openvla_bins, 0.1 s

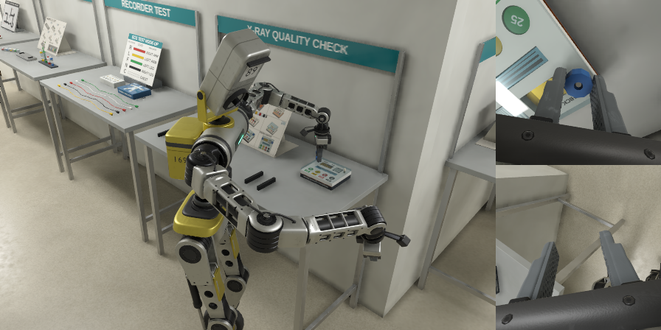R 380 254 1259, 28 53 80, -20 85 -49, 44. L 329 -36 1940, -1 87 49, 5 -49 87, 27. Base. Camera 984, 0 -87 -49

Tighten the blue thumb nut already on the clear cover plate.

128 128 128 128 128 128 103 128 128 128 128 129 128 0 128 128 128
